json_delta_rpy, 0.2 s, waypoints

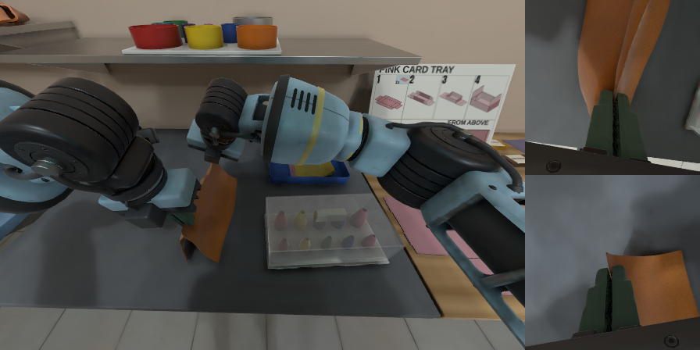R 580 142 103, 47 34 -82, 2 -93 -37, 2. L 389 151 107, 18 -9 -98, 3 -99 10, 3. Base. Head 2 44. Camera 215 2 394, 72 2 -70, 3 -100 0

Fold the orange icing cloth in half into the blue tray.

{"right": {"position": {"x": 5.1, "y": -1.9, "z": 16.5}, "rotation": {"roll": 6.0, "pitch": 0.2, "yaw": 0.0}, "grip": 0.04}, "left": {"position": {"x": 5.0, "y": -0.5, "z": 17.0}, "rotation": {"roll": -0.2, "pitch": -0.1, "yaw": 0.1}, "grip": 0.04}, "base": {"forward": 0.7, "left": 0.4, "turn_left": 0.0}}
